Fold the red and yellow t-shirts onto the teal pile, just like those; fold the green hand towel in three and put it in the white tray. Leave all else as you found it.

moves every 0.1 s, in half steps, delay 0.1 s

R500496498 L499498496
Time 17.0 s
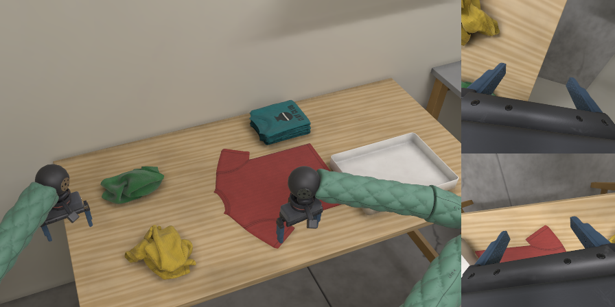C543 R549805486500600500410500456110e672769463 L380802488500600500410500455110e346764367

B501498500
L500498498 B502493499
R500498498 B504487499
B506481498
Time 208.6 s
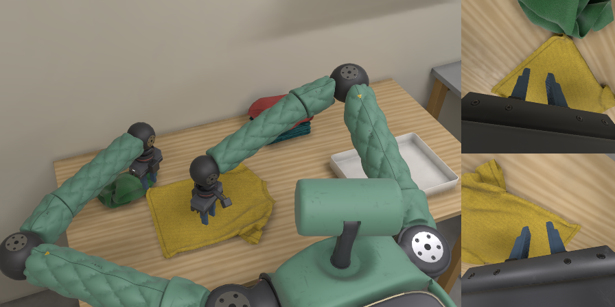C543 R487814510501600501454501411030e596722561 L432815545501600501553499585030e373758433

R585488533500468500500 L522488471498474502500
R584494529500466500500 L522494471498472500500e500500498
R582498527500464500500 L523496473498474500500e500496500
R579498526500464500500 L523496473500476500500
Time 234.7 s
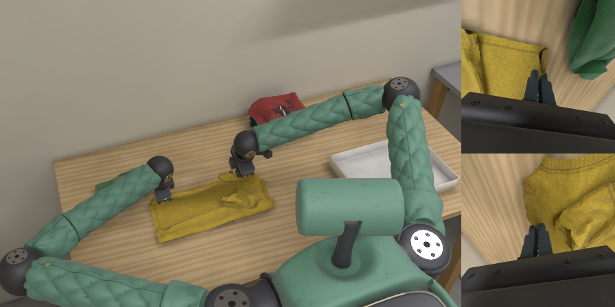C543 R508833572488594532533534412004e634739565 L439835546488594532467466588004e372768427

R512522473511500504500 L511516477511500504500
R511524475511500504500 L511520477509500504500
R511524477511500506500 L510522479511500504500
R509520477510500506500 L508520482511500504500
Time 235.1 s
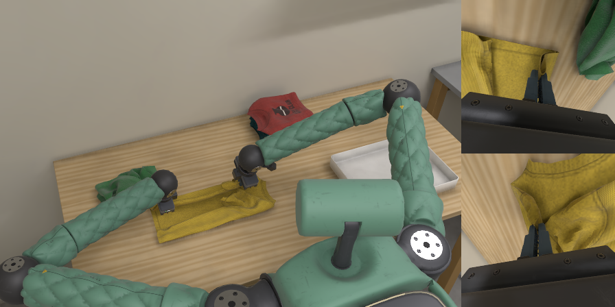C543 R510838567485591539532542415004e634742566 L440839541486591539467459585004e371771422

R508518482509500504500 L509520484509500504500
R507514486509500502500 L507514486509500504500
R508512488509500502500 L506512489509500504500
R506508489507500503500 L504506491507502505500
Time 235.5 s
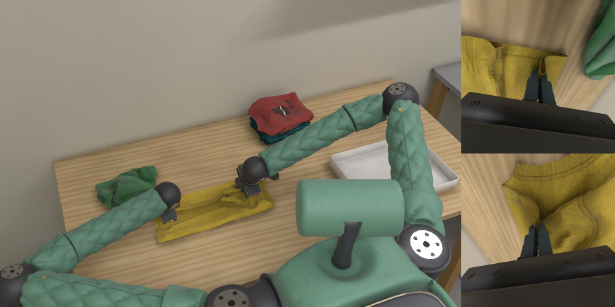C543 R511842564483588545531548418004e634745566 L442844538483588545469452582004e370774419

hold
R502498498502500502500 L503498497502500500500
R502496500e494498501
hold
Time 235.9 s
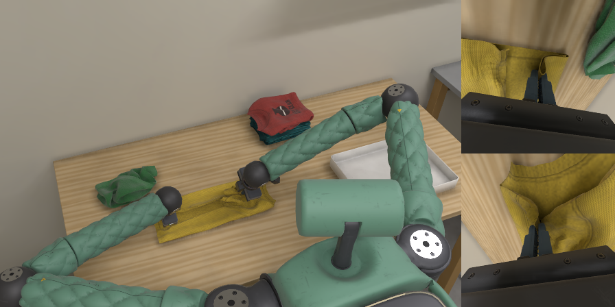C543 R511842563482586547531550419004e633745566 L442844538483587547469450581004e370774418

L502496500
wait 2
R504498499500500500526 L502494500500500502526
R504496499 L502492500
R503494497 L503492497
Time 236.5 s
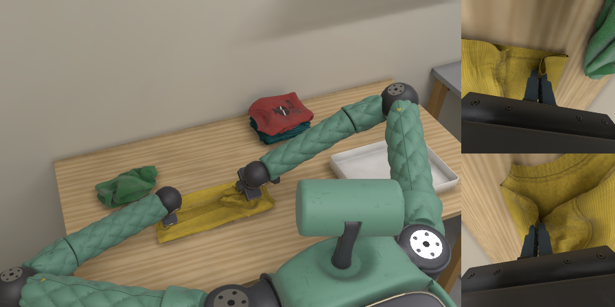C543 R511842564482587547531550419010e633744566 L442844538483587547470450581004e370774419

R503492495 L505490495
R505492493 L506490489
R506492490 L507492486
R505492487 L508494482
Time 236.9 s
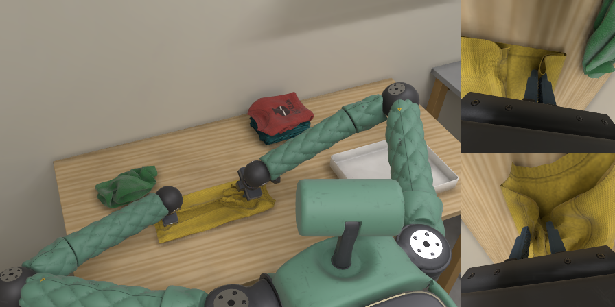C543 R511841563482587547531550419030e634744566 L442843536482587547470450581004e370774417

R507488484 L510492479
R505476487 L509480477
R504460489500498500500 L508466480500498498500
R496448491499490496500 L505458478497490497500e500482502
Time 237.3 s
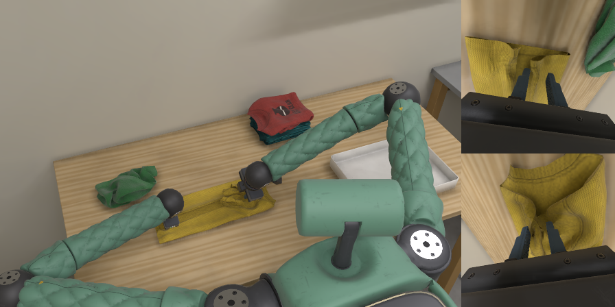C543 R512838560482587547531550419030e635741566 L444840532483587547469450581030e369773415

R490446490497482495500 L505458478497482495500
R490464494497486497500 L505472485497486497500
hold
L502498500500500500500
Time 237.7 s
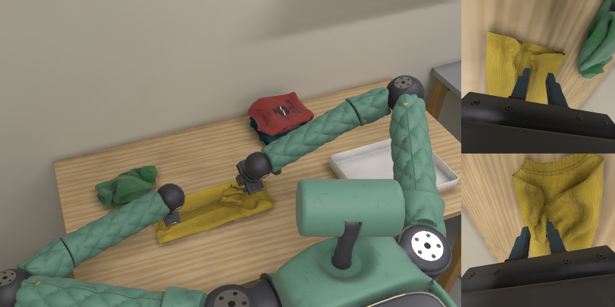C543 R510829559480588544539548422030e635736565 L444833529481588543461453579030e369770414

hold
hold
hold
hold
R487482495499488494500e480484500 L504484491499486494500
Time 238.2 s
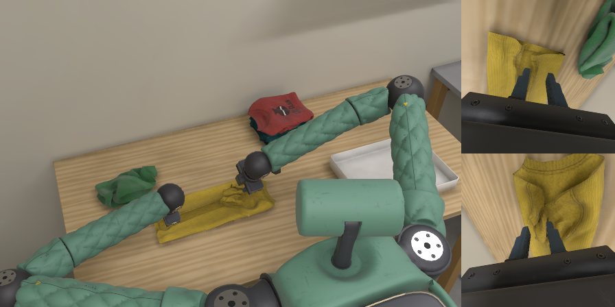C543 R510829559480588544539548422030e635736565 L444834529481588544461453579030e369770414

R470468492498474490500e471468498 L503474485498472490500
R459466489495468489500 L502474483495468489500
R455476489495468489500 L502480483495468489500
R453486490495468489500 L501486485495468489500
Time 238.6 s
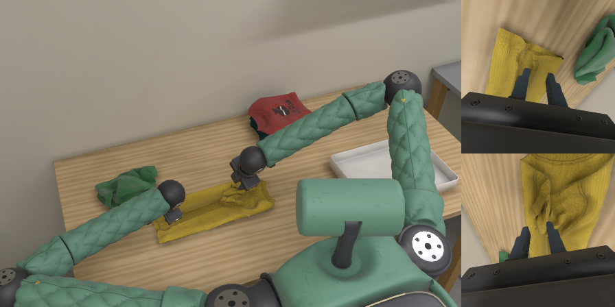C543 R503824557479590538556543429030e629730564 L444830526480590538444458571030e369769415

R449492491494468489500 L501492485495468489500
R446496487494468489500 L501496485494468489500
R440498489495468489500e433502502 L501496485494468489500
R434500488496468491500e429504501 L499496486495468489500
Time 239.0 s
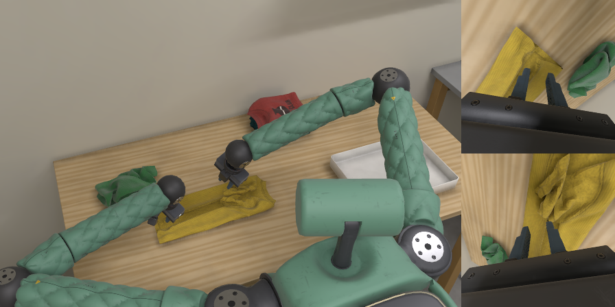C543 R492824555479593529575534443030e617728564 L444829523479593529425466557030e369769416

R430500487496468491500e424510500 L499496486496468491500
R427500485495468489500e418518500 L499496488496468491500
R423500486495468489500e416522498 L501496487495468489500
R422502488494468491500e415526496 L501498487495468489500
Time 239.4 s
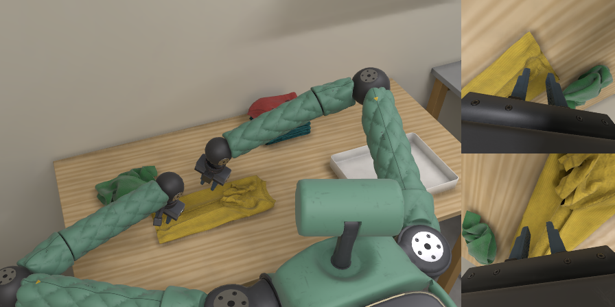C543 R476824553481596521589526462030e601730564 L443829521481596522411474538030e369770416

R421502487494468491500e412528493 L499498488495468489500
R423500486496470491500e412530491 L499496488495470489500
R423502486495468489500e409534487 L501496485495468489500
R425502486495468489500e411536485 L501496487495468489500
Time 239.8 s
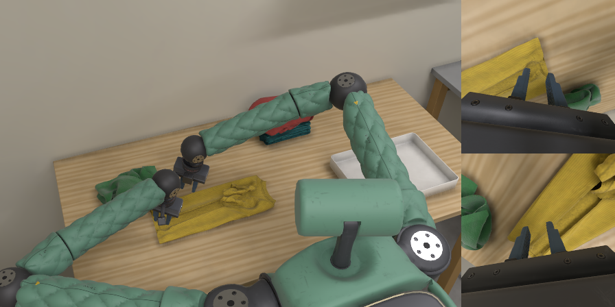C543 R458825550485598513597517483030e584733562 L443829518485598514403483517030e369770415

R430504487496468491500e412538482 L502498489495468489500
R435504485496468491500e418538481 L502496489495468489500
R440506487496468491500e420540479 L502498489494468489500
R448510487496468491500e425540477 L502502489496470491500
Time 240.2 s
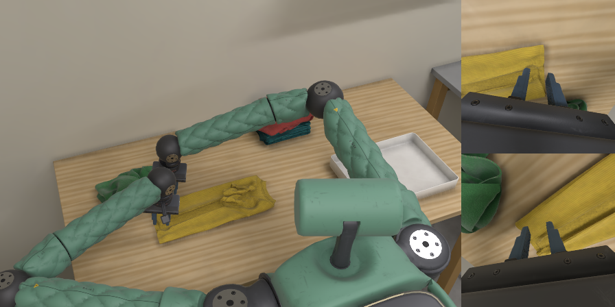C543 R442827547492600505599508509030e568739558 L442829516491599507401492491030e369771414

R454518486496468491500e427546477 L502508489496470491500
R463524488496472491500e436544477 L502516489496472491500
R469526490496476493500 L501520494496474491500
R478524493499482494500 L501518494496480493500
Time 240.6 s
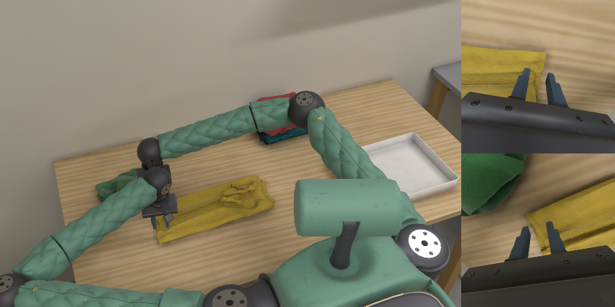C543 R433831545498600501596502528030e556745554 L442832514497600503404498472030e369773412

R487514495499488496500 L501510496499488496500
R495504497 L503502497500494498500
R502500500500498500500
hold
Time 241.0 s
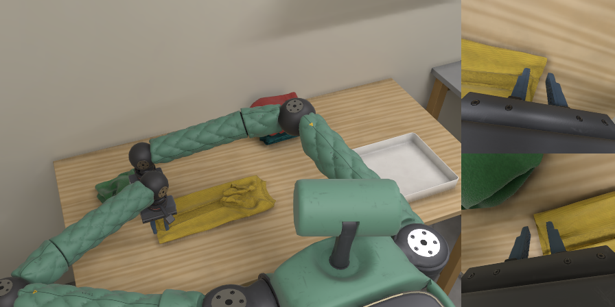C543 R430835545500600500594499535030e553748553 L442834514500600501407500465030e369774411

hold
R506504499 L504504499
R508512498 L504514499
R513522501 L506524501e502506510
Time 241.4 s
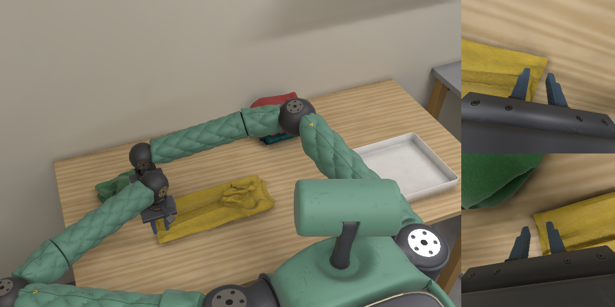C543 R431836544500600500594500535030e554749553 L442835513500600502406500465030e369774411

R515528503 L508530500498500500500
R517530502 L508532500
R516530500 L508532500
R512522499e496522499 L506524501500500500500
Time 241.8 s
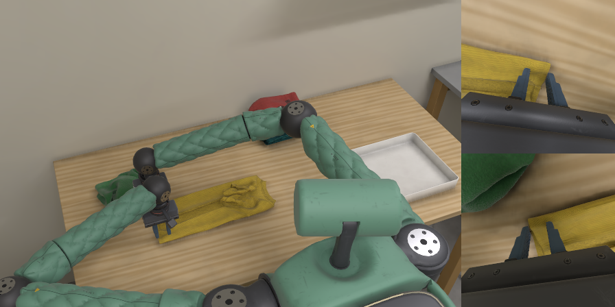C543 R433842545500600500594500535030e556752554 L443842514500600500406500465030e369776413

R508512498e491514496 L506514499
hold
hold
hold
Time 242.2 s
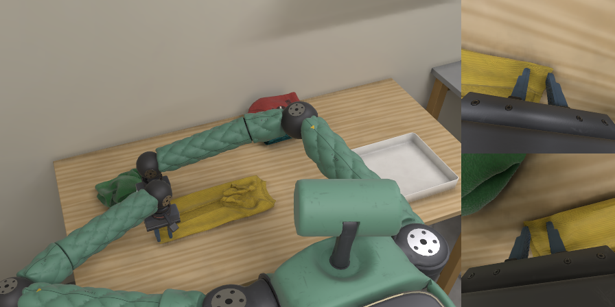C543 R434845545500600500594500535030e556752554 L444845514500600501406500465030e369777413

hold
R502498500 L502498500
R502500500 L502500500
R504502499 L502502500
R504504499 L504502499
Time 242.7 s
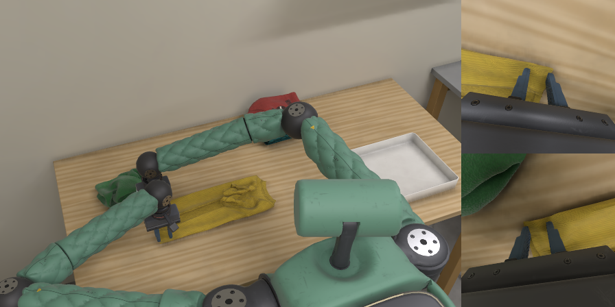C543 R435846545500600500594500535030e556753554 L444846514500600500406500465030e369777414

R502504500 L504502499
hold
hold
hold
L502502500
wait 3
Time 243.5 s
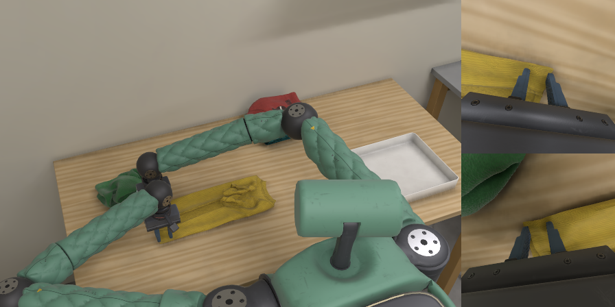C543 R435846545500600500594500535030e556753554 L444846514500600500406500465030e369777414

hold
R504502499500500502490 L504502499500500500490
R506502499500500502490 L506502499500500500490
R506502501500500500490 L506502501500500500490
R506502501500500500490 L508502500
R508502500500500500490 L508502500500500500490
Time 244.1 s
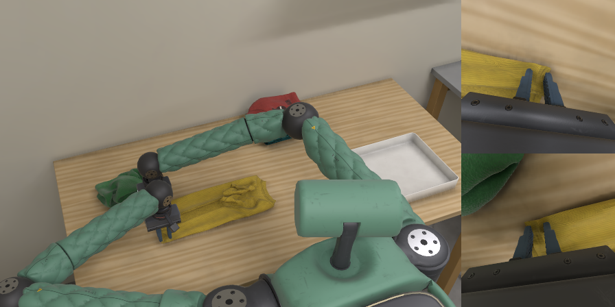C543 R435846545500600500594500535020e556753555 L444846514500600500406500465021e370778414

R511502502500500500490 L508502500500500500490
R509502502500500500494 L508502500500500500490
R509502502500500500495 L506502501500500500494
L506502501500500500495
